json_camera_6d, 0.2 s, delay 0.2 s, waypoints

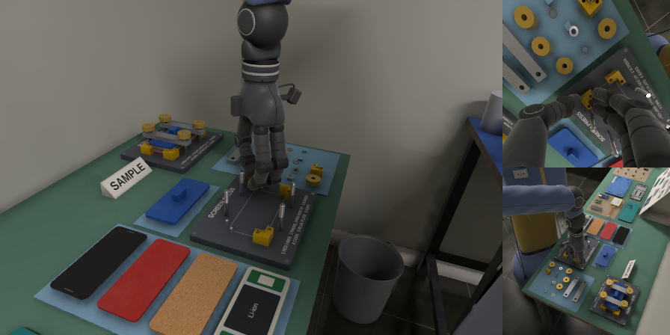R 8 12 612, -4 88 48, 47 44 -77, 18, tips 0 -21 176, 15 20 178, -15 20 178. Camera 1157, 4 -87 -50
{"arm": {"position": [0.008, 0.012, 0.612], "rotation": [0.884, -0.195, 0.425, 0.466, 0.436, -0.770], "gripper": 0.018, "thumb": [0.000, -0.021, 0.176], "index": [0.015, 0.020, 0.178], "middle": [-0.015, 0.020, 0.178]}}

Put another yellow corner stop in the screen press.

{"arm": {"position": [0.008, 0.018, 0.616], "rotation": [0.884, -0.194, 0.425, 0.466, 0.437, -0.770], "gripper": 0.004, "thumb": [0.000, -0.010, 0.172], "index": [0.015, 0.012, 0.175], "middle": [-0.015, 0.011, 0.175]}}
